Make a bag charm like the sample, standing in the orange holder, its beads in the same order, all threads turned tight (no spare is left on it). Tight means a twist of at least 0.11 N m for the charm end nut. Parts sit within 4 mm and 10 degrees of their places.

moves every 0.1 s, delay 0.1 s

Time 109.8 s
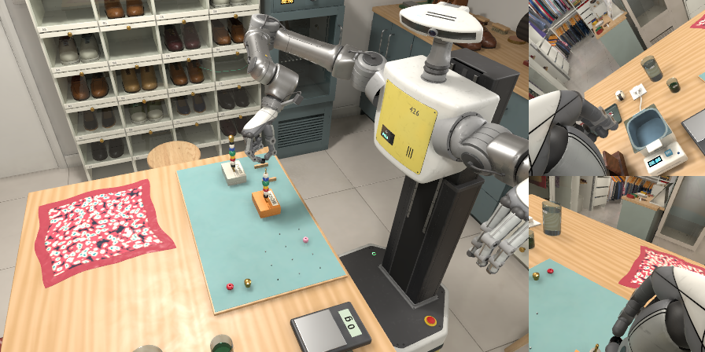C539 R495677493516594469412500453002t518538623i519564624m507548570r489545562e495624606 L591618360500600500591500541104t509510633i525388635m506387635r489387631e677629379

hold
R504500497
R506501493
R507501491
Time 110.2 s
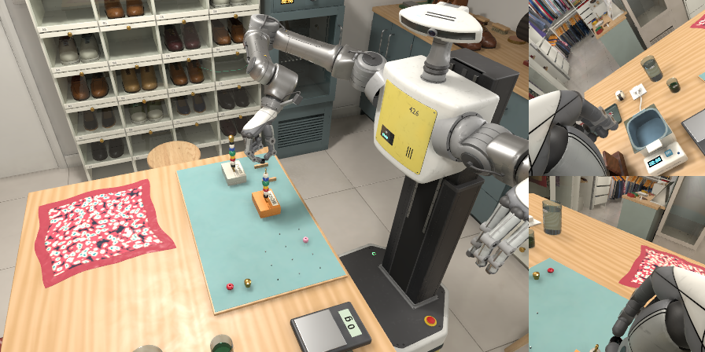C539 R496677492516594470412500453002t518538623i519564624m507548570r489545562e495624606 L591618360500600500591500541104t509510633i525388635m506387635r489387631e677629379

R507501492
R505502496
R502503500
R500504502
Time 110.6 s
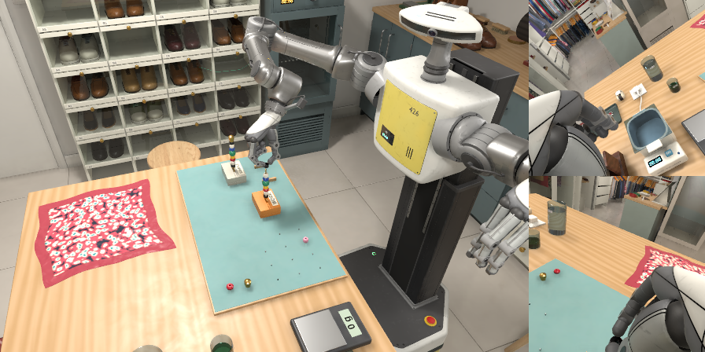C539 R498678488516594470412500453002t518538623i519564624m507548570r489545562e493624601 L591618360500600500591500541104t509510633i525388635m506387635r489387631e677629379

R500504502t500506498
R501504501t500506498
R501503501t500506498
Rt500506498
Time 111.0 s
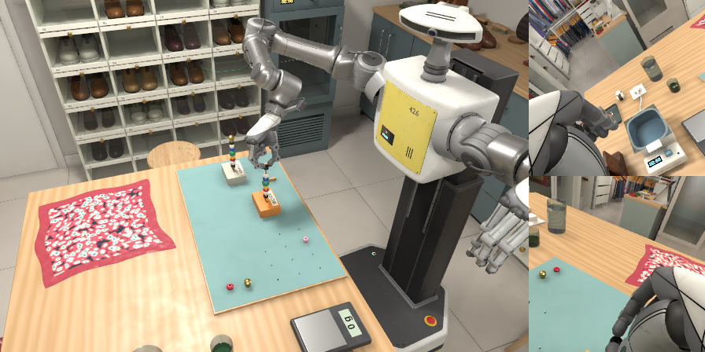C539 R498680488516594470412500453002t518538623i519564624m507548570r489545562e493626601 L591618360500600500591500541104t509510633i525388635m506387635r489387631e677629379

Rt500506498
Rt500506498
Rt500506498
R500500501t500506498
R500503501t500506498
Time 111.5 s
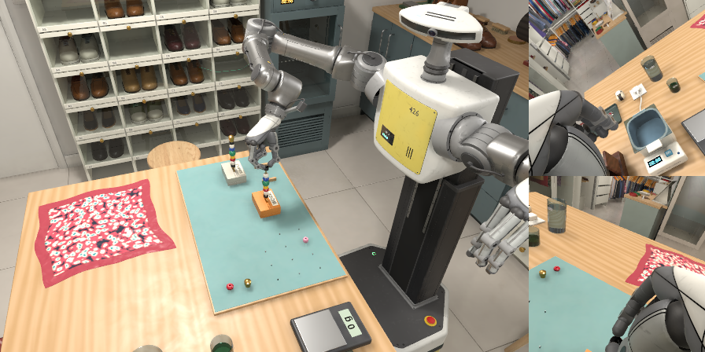C539 R498680489516594470412500453002t518538623i519564624m507548570r489545562e493626601 L591618360500600500591500541104t509510633i525388635m506387635r489387631e677629379

R500505501t500506498
R500507501t500506498
R500506502t500506498
R501504502t500506498
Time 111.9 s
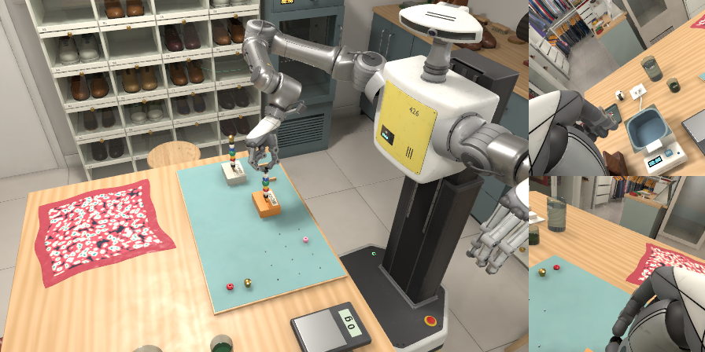C539 R498683488516594470412500453002t518538623i519564624m507548570r489545562e492627601 L591618360500600500591500541104t509510633i525388635m506387635r489387631e677629379

Rt500506498
Rt500506498
Rt500506498
Rt500506498
Rt500506498
R500499501t500506498
Rt500506498
Rt500506498
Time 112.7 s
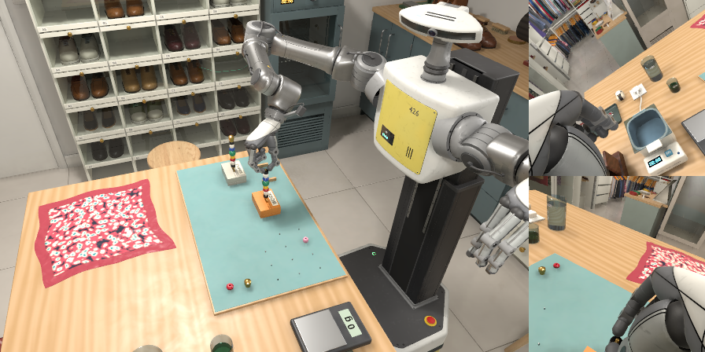C539 R498684488516594470412500453002t518538623i519564624m507548570r489545562e492628601 L591618360500600500591500541104t509510633i525388635m506387635r489387631e677629379

Rt500506498
Rt499506498
Rt499506497
Rt499505499i500497500r500501499
Rt497496506i498508508m500500502r501500500
Rt494478513i497528513m500499505r501499503
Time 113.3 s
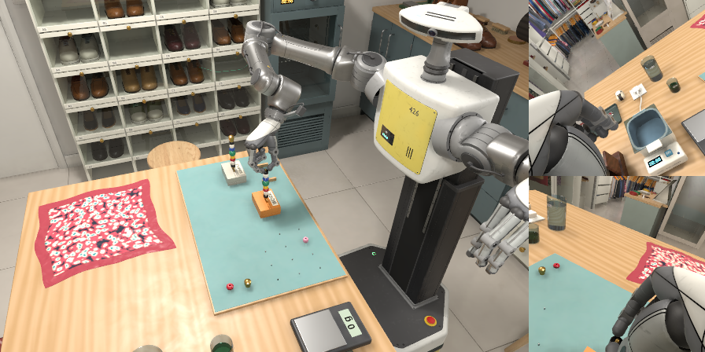C539 R498684488516594470412500453001t518539623i518564625m507548570r489546562e492628601 L591618360500600500591500541104t509510633i525388635m506387635r489387631e677629379

Rt493463512i498539510m499500506r500499506
Rt493463505i500535502m499500507r500499506
Rt496473498m500500506r500499506
Rt498484497i501510498r500499504
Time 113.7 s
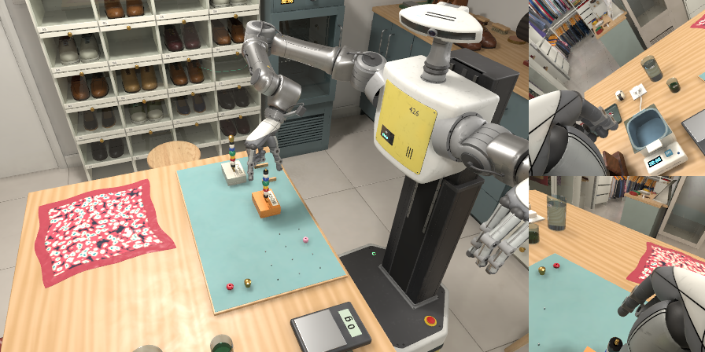C539 R498684488516594470412500453058t510502636i516605636m506548577r489544568e492628601 L591618360500600500591500541104t509510633i525388635m506387635r489387631e677629379

Ri500505499
Rm500500501
hold
R498498506t501505500i500494501
R494495514t501508500i500490501
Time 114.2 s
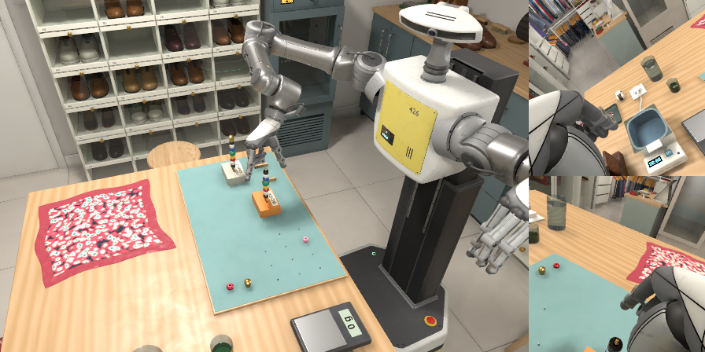C539 R498684488516594470412500453073t509491633i516612634m507547580r489544571e492628601 L591618360500600500591500541104t509510633i525388635m506387635r489387631e677629379

R495491512500499501500t502510500i500489500
R501486500502499502500t502510500i500490500
R508485481504498502500t502510500i500491500
R514487462505497503500t502511500i500490500e486488448
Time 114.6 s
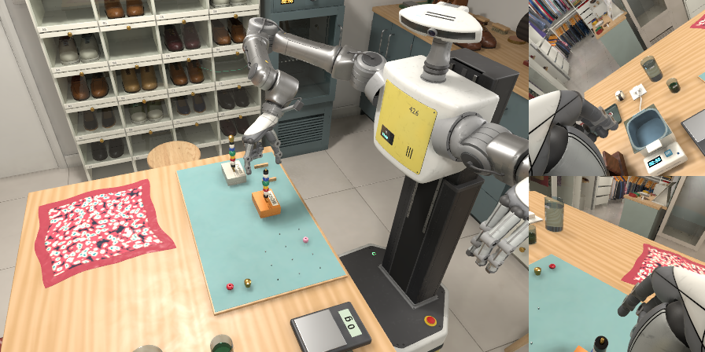C539 R496680491515594471412499452056t511502634i516599635m507547580r489544571e494626604 L591618360500600500591500541104t509510633i525388635m506387635r489387631e677629379

R512496451505497503500t502511500i500489500e485492438
R503506448506497504500t502511500i500489500
R493516450505497504500t502511500i500489500
R487521453505497504500t502509501i500489500
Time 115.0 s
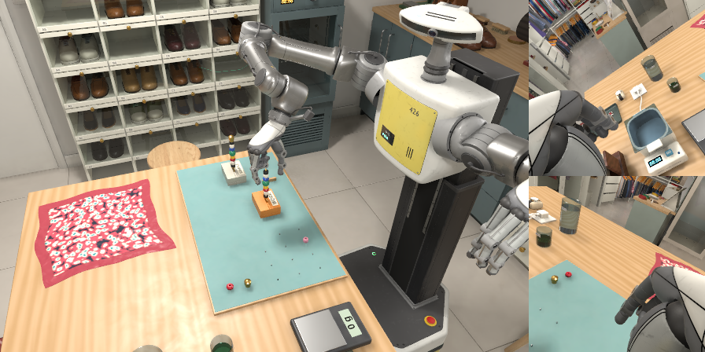C539 R500679473513597479414500448036t513515634i516586635m507547580r489544571e488623580 L591618359500600500591500541104t509510633i525388635m506387635r489387631e677629379

R485524455504497504500t501507501i500495500
R484524454504497504500t501506500i500495500
R484525453504497504500t500499499i500496499
R484524453504497504500t500504499i501490499m500500497r500500497
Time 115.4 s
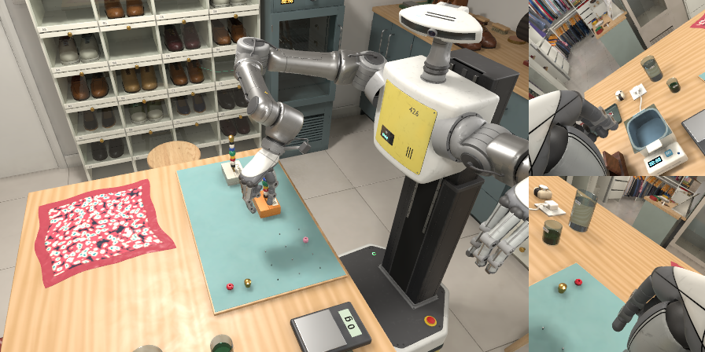C539 R494689453509599487417500444021t514525634i517577635m507547580r489544571e487628558 L591618360500600500591500541104t509510633i525388635m506387635r489387631e677629379

R484524454504497504500t500501500i499499500m499500500r500500501
R484524455504497505500t500502500i499500500r500500501
R484524455504497505500t500506499i500496499m500500499r500500499
R484524455504497504500t500501500i500501500m500500501r500500501
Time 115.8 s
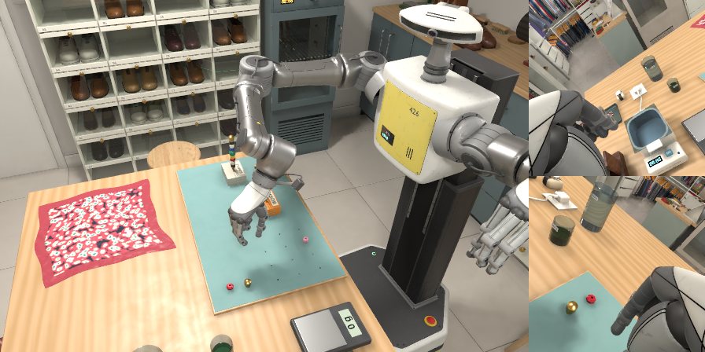C539 R487699433504600495420501440017t515527634i516572635m506547580r489543571e491634537 L591618360500600500591500541104t509510633i525388635m506387635r489387631e677629379

R487518465502498503500t500502500i500498500m501500500r501500500
R493509484t500498501i500504501m500500501r500500501
R497501498499500502500
R499499504
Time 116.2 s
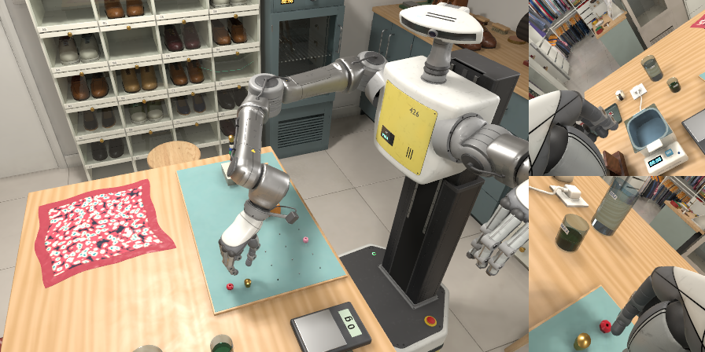C539 R482707419501600501422501438014t515529634i517571635m507547580r490543571e498640522 L591619359500600500591500541104t509510633i525388635m506387635r489387631e677629379

Ri499501500
hold
hold
R500499500
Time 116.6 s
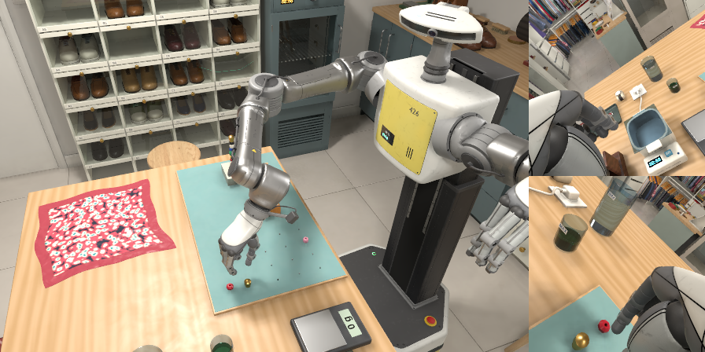C539 R482707419500600500421500438017t515528634i516573635m507547580r489543571e498640522 L591618360500600500591500541104t509510633i525388635m506387635r489387631e677629379

hold
hold
hold
R504503498
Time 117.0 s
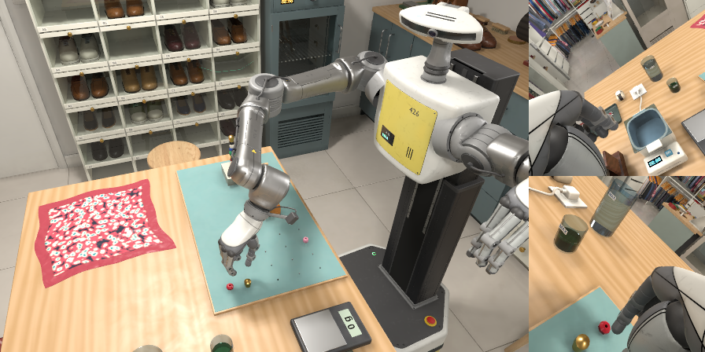C539 R482707419500600500421500438017t515528634i516573635m507547580r489543571e498640522 L591618360500600500591500541104t509510633i525388635m506387635r489387631e677629379

R507508493
R509510491
R509510492
R507509495
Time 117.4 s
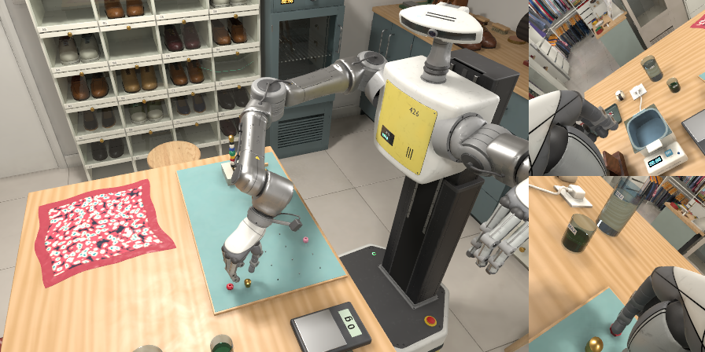C539 R484710416500600500421500438017t515528634i516573635m507547580r489543571e499642519 L591618360500600500591500541104t509510633i525388635m506387635r489387631e677629379

R505508497
R503507499
R501506500
hold
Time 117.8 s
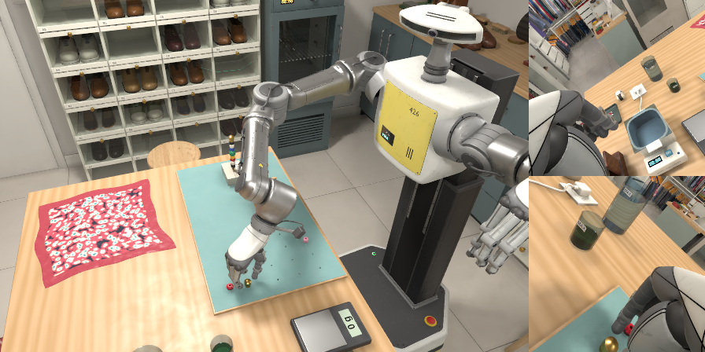C539 R486714414500600500421500438017t515528634i516573635m507547580r489543571e501644516 L591618360500600500591500541104t509510633i525388635m506387635r489387631e677629379

hold
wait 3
R501498503
hold
hold
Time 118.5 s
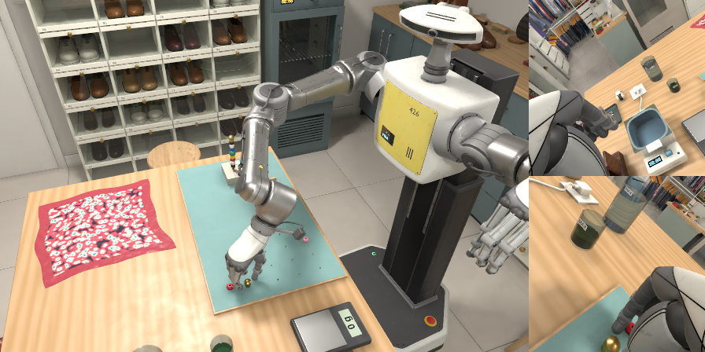C539 R486714414500600500421500438017t515528634i516573635m507547580r489543571e501644516 L591618360500600500591500541104t509510633i525388635m506387635r489387631e677629379

hold
Rt501504500i500497500
Rt501505500i500495500
Rt501505500
Rt500504500i500495500
